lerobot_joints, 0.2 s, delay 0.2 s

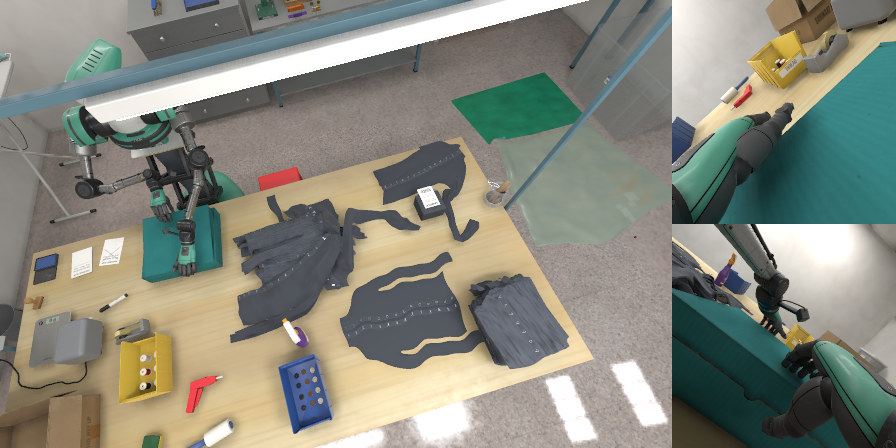R joints 52 25 -83 119 -20 -86 81, 467 39 107, 52 5 -86, 85 7 52, 71, tips 15 4 125, 21 90 125, 4 91 125, -12 89 122, -27 89 109. L joints 70 13 -58 41 54 -35 5, 750 95 49, 18 -13 -98, -93 30 -21, 0, tips 64 -96 80, 23 -77 104, 5 -84 111, -13 -78 105, -31 -68 91. Torso joints 229. Base. Camera 1425 761 1450, -44 5 -90, 26 96 -8
{"right_j1.pos": 52.4, "right_j2.pos": 25.3, "right_j3.pos": -82.9, "right_j4.pos": 118.9, "right_j5.pos": -20.2, "right_j6.pos": -86.4, "right_j7.pos": 81.4, "right_grip.pos": 74, "right_thumb_x.pos": 14.9, "right_thumb_y.pos": 3.9, "right_thumb_z.pos": 124.6, "right_index_x.pos": 20.7, "right_index_y.pos": 90.1, "right_index_z.pos": 124.9, "right_middle_x.pos": 3.8, "right_middle_y.pos": 90.7, "right_middle_z.pos": 125.3, "right_ring_x.pos": -12.2, "right_ring_y.pos": 88.5, "right_ring_z.pos": 121.6, "right_little_x.pos": -27.0, "right_little_y.pos": 89.1, "right_little_z.pos": 109.2, "left_j1.pos": 69.6, "left_j2.pos": 13.3, "left_j3.pos": -58.2, "left_j4.pos": 41.1, "left_j5.pos": 54.0, "left_j6.pos": -34.6, "left_j7.pos": 4.8, "left_grip.pos": 0, "left_thumb_x.pos": 64.2, "left_thumb_y.pos": -95.5, "left_thumb_z.pos": 80.1, "left_index_x.pos": 23.3, "left_index_y.pos": -77.2, "left_index_z.pos": 104.1, "left_middle_x.pos": 5.0, "left_middle_y.pos": -84.1, "left_middle_z.pos": 110.7, "left_ring_x.pos": -13.5, "left_ring_y.pos": -78.0, "left_ring_z.pos": 105.3, "left_little_x.pos": -31.5, "left_little_y.pos": -68.2, "left_little_z.pos": 91.1, "t1.pos": 228.5, "forward.pos": 0.0, "left.pos": 0.0, "turn_left.pos": 0.0}

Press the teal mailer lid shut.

{"right_j1.pos": 52.8, "right_j2.pos": 23.7, "right_j3.pos": -78.3, "right_j4.pos": 117.8, "right_j5.pos": -4.1, "right_j6.pos": -88.9, "right_j7.pos": 76.4, "right_grip.pos": 70, "right_thumb_x.pos": 15.0, "right_thumb_y.pos": 5.5, "right_thumb_z.pos": 124.6, "right_index_x.pos": 21.7, "right_index_y.pos": 86.2, "right_index_z.pos": 126.1, "right_middle_x.pos": 3.7, "right_middle_y.pos": 86.9, "right_middle_z.pos": 125.3, "right_ring_x.pos": -12.2, "right_ring_y.pos": 88.7, "right_ring_z.pos": 121.6, "right_little_x.pos": -27.3, "right_little_y.pos": 91.0, "right_little_z.pos": 109.2, "left_j1.pos": 69.6, "left_j2.pos": 13.3, "left_j3.pos": -58.2, "left_j4.pos": 41.0, "left_j5.pos": 54.1, "left_j6.pos": -34.6, "left_j7.pos": 4.7, "left_grip.pos": 0, "left_thumb_x.pos": 64.3, "left_thumb_y.pos": -95.4, "left_thumb_z.pos": 80.1, "left_index_x.pos": 23.3, "left_index_y.pos": -80.2, "left_index_z.pos": 105.1, "left_middle_x.pos": 5.0, "left_middle_y.pos": -84.1, "left_middle_z.pos": 110.7, "left_ring_x.pos": -13.5, "left_ring_y.pos": -77.9, "left_ring_z.pos": 105.3, "left_little_x.pos": -31.4, "left_little_y.pos": -68.4, "left_little_z.pos": 91.1, "t1.pos": 228.3, "forward.pos": 0.1, "left.pos": -0.2, "turn_left.pos": 0.0}
